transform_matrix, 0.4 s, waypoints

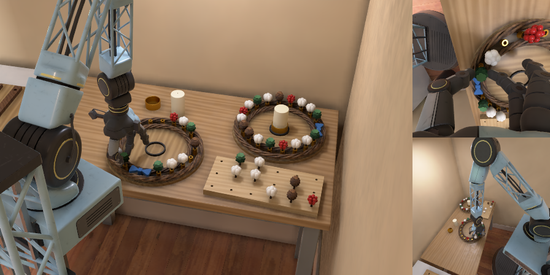R 465 162 78, -1 0 -100, 98 22 0, 25, tips 0 -25 175, 30 95 176, 0 23 178, -30 95 176. Base. Camera -499 -821 1271, 63 44 -64, 57 -82 1
matrix: -0.220 0.975 -0.005 0.465 0.975 0.220 0.002 0.162 0.003 -0.005 -1.000 0.078; gripper: 0.025; thumb: 0.000 -0.025 0.175; index: 0.030 0.095 0.176; middle: 0.000 0.023 0.178; ring: -0.030 0.095 0.176
base: 0.000 0.000 0.000

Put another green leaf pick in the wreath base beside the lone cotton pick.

matrix: -0.219 0.976 -0.004 0.465 0.976 0.219 0.001 0.162 0.002 -0.003 -1.000 0.071; gripper: 0.030; thumb: 0.000 -0.029 0.175; middle: 0.000 0.026 0.177; ring: -0.030 0.095 0.177
